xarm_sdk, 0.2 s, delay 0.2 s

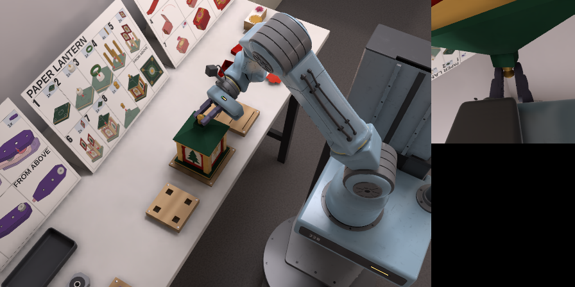R 133 -434 1040, 94 -26 -23, 26 96 -1, 16. Camera 749 -24 1989, -49 -29 -82, -51 86 0
arm.set_servo_cartesian([132.7, -433.5, 1040.5, -178.7, 76.8, 165.9])
arm.set_gripper_position(194)

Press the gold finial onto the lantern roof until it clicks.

arm.set_servo_cartesian([132.7, -433.5, 1036.5, -178.8, 76.9, 165.8])
arm.set_gripper_position(350)
